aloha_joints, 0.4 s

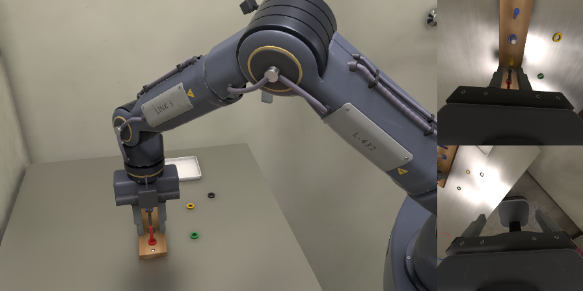R joints -44 35 -10 78 -11 79 38, 445 20 1089, 0 0 -100, 0 -100 0, 110. L joints 10 46 1 77 -25 56 -41, 559 302 874, 0 0 -100, -71 -71 0, 30. Torso joints 516. Camera 106 750 1411, 48 -72 -50, -83 -56 0
[0.171, 0.802, 0.010, 1.347, -0.430, 0.977, -0.712, 0.27, -0.761, 0.615, -0.173, 1.363, -0.190, 1.378, 0.663, 1.00, 0.516]

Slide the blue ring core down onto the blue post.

[0.167, 0.787, 0.013, 1.343, -0.426, 0.998, -0.715, 0.24, -0.761, 0.615, -0.173, 1.363, -0.190, 1.378, 0.664, 1.00, 0.516]
